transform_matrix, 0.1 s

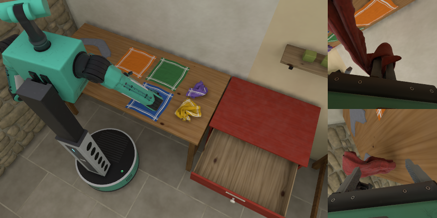R 429 -31 949, 38 72 -58, -27 -51 -82, 100. L 469 116 987, 84 -49 -22, 53 66 53, 5. Base. Camera -537 -849 2385, 48 20 -85, 34 -94 -4
right matrix: 0.884 -0.273 0.379 0.429 -0.467 -0.508 0.723 -0.031 -0.005 -0.817 -0.577 0.949; gripper: 0.100
left matrix: 0.116 0.530 0.840 0.469 0.568 0.658 -0.494 0.116 -0.815 0.534 -0.225 0.987; gripper: 0.005
base: 0.000 0.000 0.000

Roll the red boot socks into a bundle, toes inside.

right matrix: 0.884 -0.273 0.379 0.429 -0.467 -0.508 0.723 -0.031 -0.004 -0.817 -0.577 0.949
left matrix: 0.101 0.540 0.836 0.464 0.574 0.655 -0.492 0.116 -0.813 0.529 -0.243 0.969; gripper: 0.000
base: 0.000 0.000 -0.001
